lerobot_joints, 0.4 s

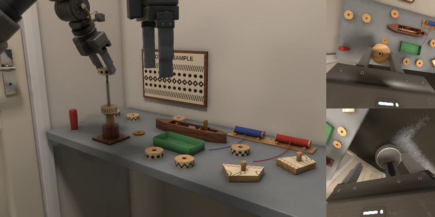R joints 152 -14 -131 87 -26 62 -154, 452 61 300, 0 0 -100, 0 -100 0, 110. L joints 131 -5 91 128 67 3 -6, 400 553 236, 41 28 -87, 57 -82 0, 47. Torso joints 598. Base. Camera 330 -474 366, 23 94 -25, 97 -24 -2
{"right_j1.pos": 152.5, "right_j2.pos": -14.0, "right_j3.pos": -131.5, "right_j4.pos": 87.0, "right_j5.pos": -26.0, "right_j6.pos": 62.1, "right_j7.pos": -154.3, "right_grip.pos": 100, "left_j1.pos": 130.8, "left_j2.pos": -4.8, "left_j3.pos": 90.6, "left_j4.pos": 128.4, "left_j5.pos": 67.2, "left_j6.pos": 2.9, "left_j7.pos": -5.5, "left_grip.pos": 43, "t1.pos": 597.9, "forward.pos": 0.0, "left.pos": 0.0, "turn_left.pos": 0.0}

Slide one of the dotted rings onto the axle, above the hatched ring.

{"right_j1.pos": 152.4, "right_j2.pos": -14.1, "right_j3.pos": -131.5, "right_j4.pos": 86.8, "right_j5.pos": -26.0, "right_j6.pos": 62.2, "right_j7.pos": -154.4, "right_grip.pos": 100, "left_j1.pos": 129.3, "left_j2.pos": -3.9, "left_j3.pos": 91.6, "left_j4.pos": 129.1, "left_j5.pos": 67.2, "left_j6.pos": 0.7, "left_j7.pos": -6.2, "left_grip.pos": 34, "t1.pos": 597.9, "forward.pos": -0.3, "left.pos": 0.0, "turn_left.pos": 0.0}
